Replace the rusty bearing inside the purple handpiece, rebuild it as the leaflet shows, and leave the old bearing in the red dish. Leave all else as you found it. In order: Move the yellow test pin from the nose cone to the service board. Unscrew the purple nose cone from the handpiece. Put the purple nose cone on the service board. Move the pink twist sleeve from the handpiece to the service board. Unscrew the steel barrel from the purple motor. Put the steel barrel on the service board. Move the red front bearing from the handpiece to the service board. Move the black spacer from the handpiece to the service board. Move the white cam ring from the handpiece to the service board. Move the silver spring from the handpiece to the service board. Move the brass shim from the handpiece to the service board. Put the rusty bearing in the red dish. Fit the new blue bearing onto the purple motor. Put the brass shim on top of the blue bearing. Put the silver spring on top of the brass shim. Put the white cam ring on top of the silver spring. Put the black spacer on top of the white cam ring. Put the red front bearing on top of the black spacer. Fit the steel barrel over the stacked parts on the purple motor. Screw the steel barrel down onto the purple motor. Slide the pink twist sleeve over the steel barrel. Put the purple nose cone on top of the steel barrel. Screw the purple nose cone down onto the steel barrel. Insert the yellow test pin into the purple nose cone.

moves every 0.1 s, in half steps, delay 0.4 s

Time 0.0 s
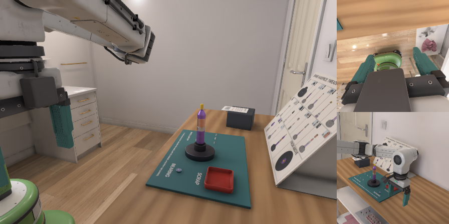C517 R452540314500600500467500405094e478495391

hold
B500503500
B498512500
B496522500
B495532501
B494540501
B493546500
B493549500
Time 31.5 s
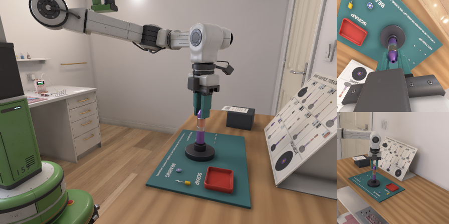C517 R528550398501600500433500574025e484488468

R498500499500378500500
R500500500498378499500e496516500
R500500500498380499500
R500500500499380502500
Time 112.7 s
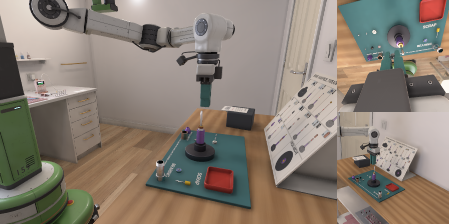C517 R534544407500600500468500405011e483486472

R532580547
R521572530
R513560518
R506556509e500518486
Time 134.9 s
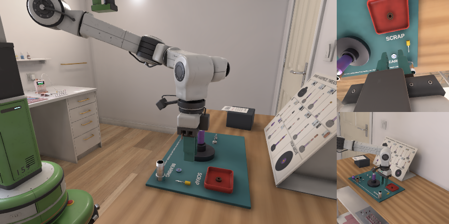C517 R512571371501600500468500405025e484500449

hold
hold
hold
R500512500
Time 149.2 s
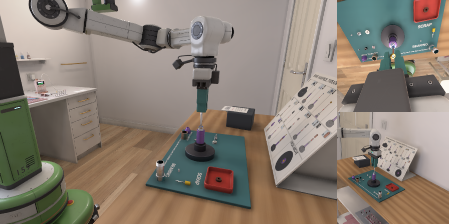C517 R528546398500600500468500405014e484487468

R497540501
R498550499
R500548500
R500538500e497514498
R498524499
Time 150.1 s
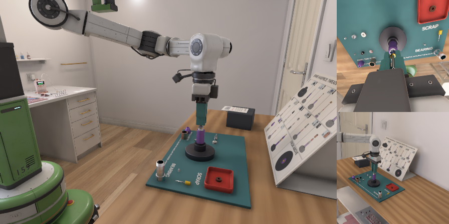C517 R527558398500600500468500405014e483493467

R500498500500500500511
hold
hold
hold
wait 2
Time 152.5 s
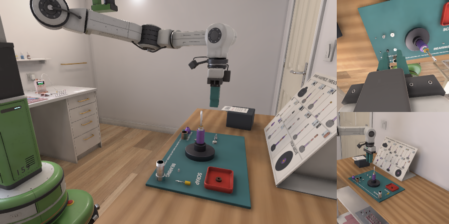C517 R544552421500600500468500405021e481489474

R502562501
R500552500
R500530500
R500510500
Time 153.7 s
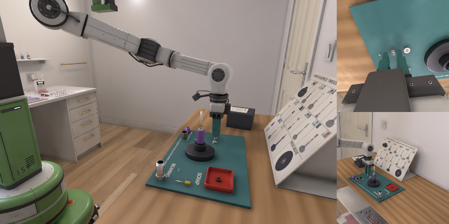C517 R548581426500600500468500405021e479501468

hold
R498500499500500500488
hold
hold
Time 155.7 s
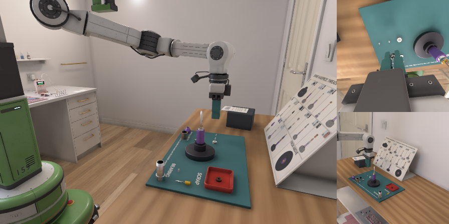C517 R545555422500600500468500405011e481488475

R446484425e509500475
R452500434e508504477
R464510448
R479520470
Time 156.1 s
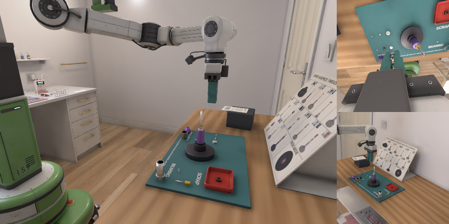C517 R537541411500600500468500405011e483483473

R490524486
R497516498
hold
hold
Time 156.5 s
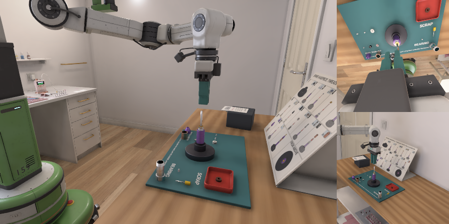C517 R528541399500600500468500405011e484484469

R500500500
R501502498
R501506498
R500508500
hold
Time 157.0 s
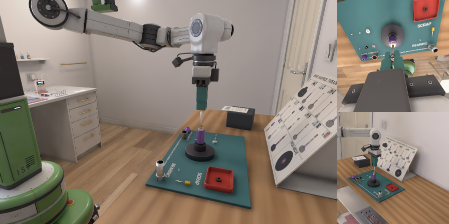C517 R527544398500600500468500405011e484486468

hold
hold
R500518500
R500538500
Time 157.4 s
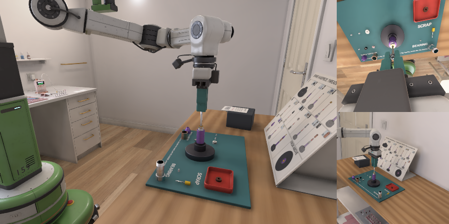C517 R527546398500600500468500405011e484487468

R498548499
R498546499
R500536500
R500524500
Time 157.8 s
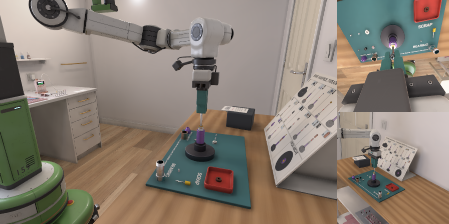C517 R527551398500600500468500405011e484489468

hold
hold
hold
R500500500498500499510
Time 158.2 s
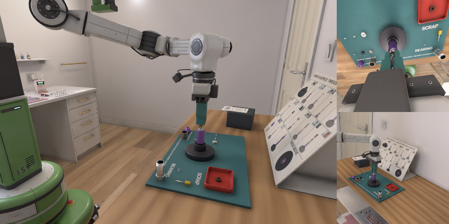C517 R527557398500600500468500405011e483493467

hold
hold
hold
hold
hold
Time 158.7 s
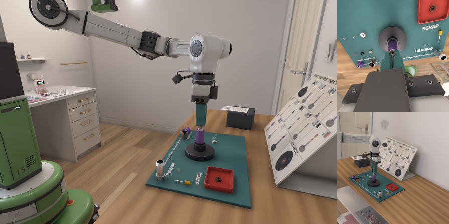C517 R527558398500600499468499405011e482494467

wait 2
R500470500502500501505e506476502
R499438502
R500410500
R501406503500500500500
R516422520
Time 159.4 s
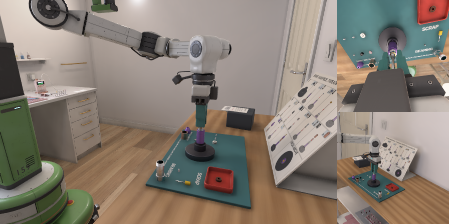C517 R527557398500600499468499405021e483492467

R532452539e501466517
R546494554
R550530556
R544566550
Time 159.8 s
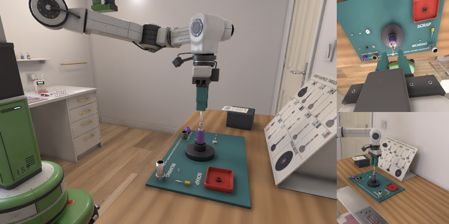C517 R528539398500600500468500405026e485483469

R535586542
R529594536e493538496
R526592531
R519582522
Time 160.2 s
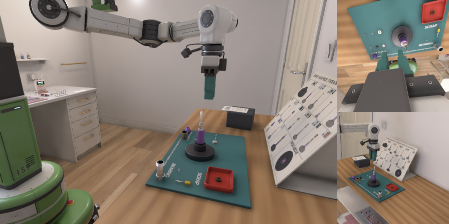C517 R537540409500600500468500405026e483484472

R511572512
R506566506
R503562502
R502558501
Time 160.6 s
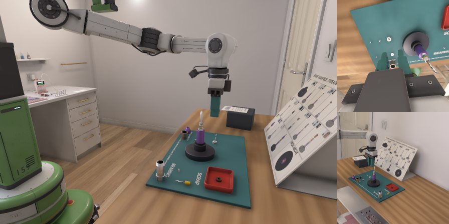C517 R543560416500600500468500405026e482492470

R500548500
R499528502
hold
R500500500
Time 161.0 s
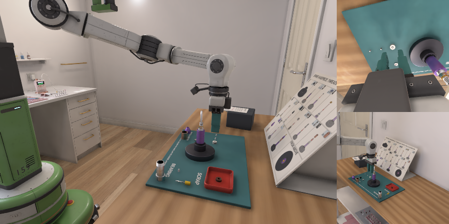C517 R545574418500600500468500405026e481499467

hold
hold
hold
R500510500
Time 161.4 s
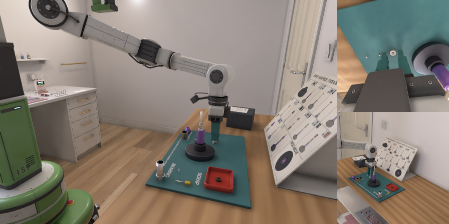C517 R545579418500600500468500405026e480501466

R500520500e498502496
R498522499
R500516500
hold
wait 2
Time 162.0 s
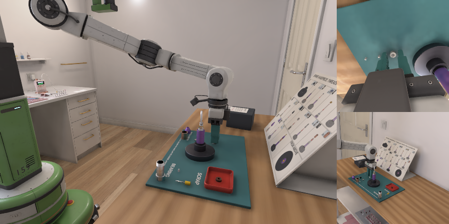C517 R545582418500600500468500405026e480502465

R500500500500500500487
hold
hold
hold
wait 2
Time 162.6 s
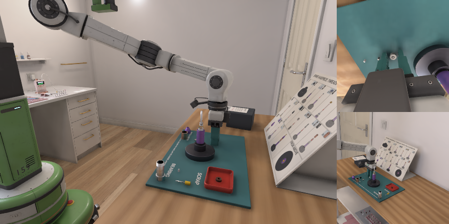C517 R545584418500600500468500405026e480502464

hold
hold
R500498500500500500496
hold
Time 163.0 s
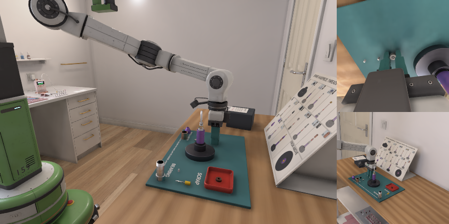C517 R545583418500600500468500405015e480502464

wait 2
R497470501
R497438501
R497412498
R494404491e508454524
R488396485e510448521
R481394478e511446516
R475398472
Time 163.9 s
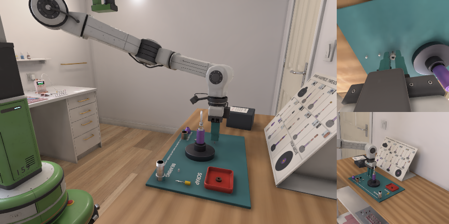C517 R545575418500600500468500405015e481498468

R470406469
R460428455
R450456442
R447484438e507496481
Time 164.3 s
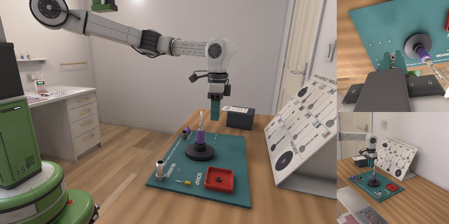C517 R542553414501600500468500405015e483487472

R455504448e505500484
R471518467e503512485
R486524484e499514494
R496516495e498508499
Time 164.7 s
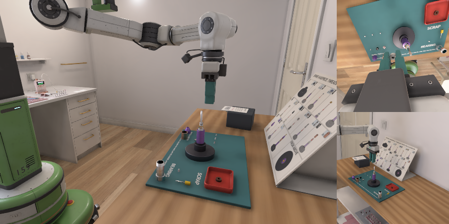C517 R533540404500600500468500405015e484484470

Re498508499
R500500500
hold
hold
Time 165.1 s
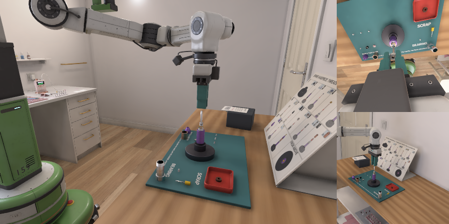C517 R527544398500600500468500405015e484485468

hold
R502500501
hold
R502502501
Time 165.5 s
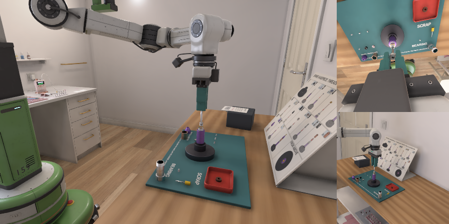C517 R527544398500600500468500405015e484486468

R500504500
R500504500
R498504499
hold
hold
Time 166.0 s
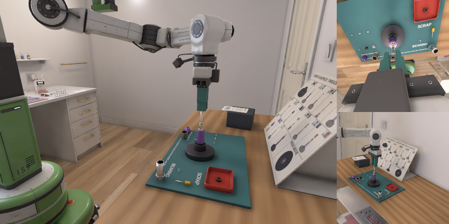C517 R528545398500600500468500405015e484487468

hold
R500522500
R500544500
R499546502
R500530500
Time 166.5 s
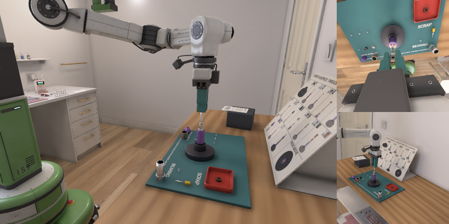C517 R528546398500600500468500405015e484487468

R500516500e500502500
hold
hold
hold
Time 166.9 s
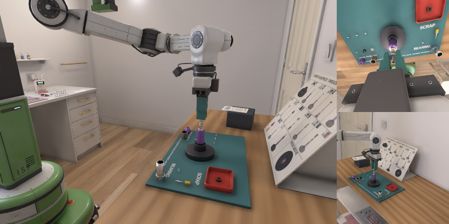C517 R528553398500600500468500405015e483491467

R500498500500500500510
hold
hold
hold
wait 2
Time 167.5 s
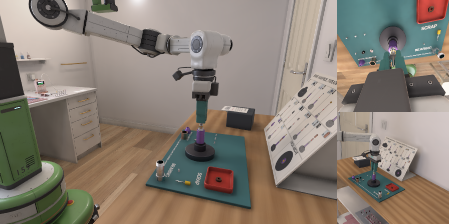C517 R528555398500600500468500405015e483491467

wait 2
R500470500500500500496
R500438500
R499412502
R499408509e506452513
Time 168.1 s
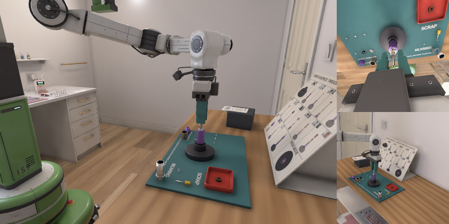C517 R528554398500600500468500405025e483491467

R504434543e495464534
R506474575500500500500e480482561
R508514591
R508536588
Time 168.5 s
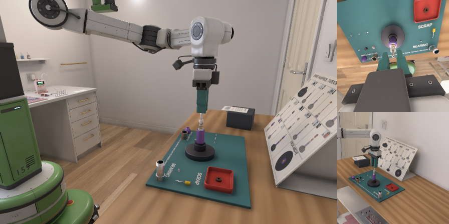C517 R528541398500600500468500405021e485483469

R508560576
R507580566
R505590558e471544527
R504588553e474538522
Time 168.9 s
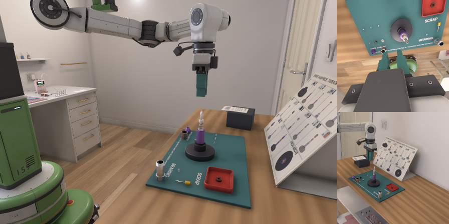C517 R529537413500600500468500405021e479483481

R504580538e481534511
R504572524
R501564513
R500564507
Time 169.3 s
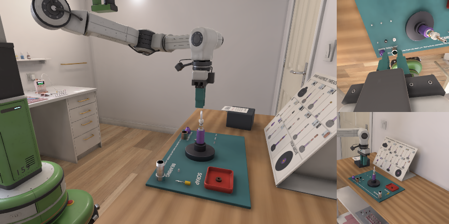C517 R531554427500600500468500405021e473492488

R499558502
R500550500
R500530500
hold
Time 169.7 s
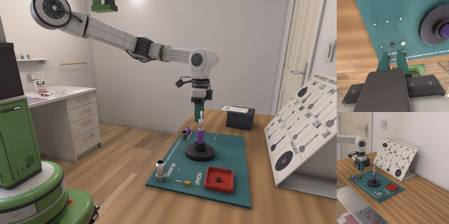C517 R531570432500600500468500405021e471499487

hold
hold
R497512501
R497524501e498508496
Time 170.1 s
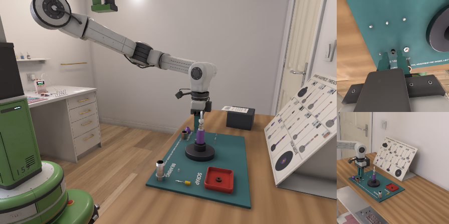C517 R531578432500600500468500405021e470503485

R497526501e500506496
R498516499
R500508500
R500502500
hold
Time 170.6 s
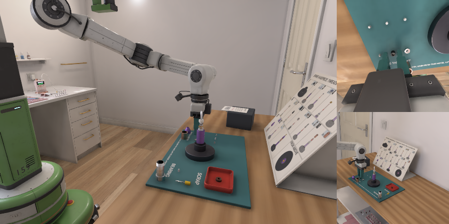C517 R531582432500600500468500405021e470504485

hold
R500498500500500500488
hold
hold
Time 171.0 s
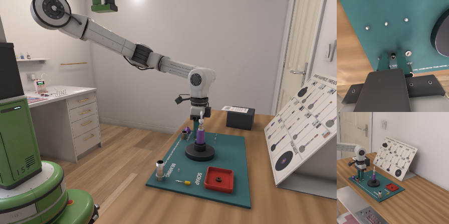C517 R531583432500600500468500405021e470505485

hold
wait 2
R498500499
R498500499500500500497
hold
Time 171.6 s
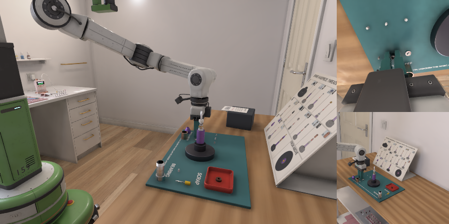C517 R531583432500600500468500405011e470505484

hold
R500472500
R500442500
R499420497
R499412490e510456514
R497404479e517450506
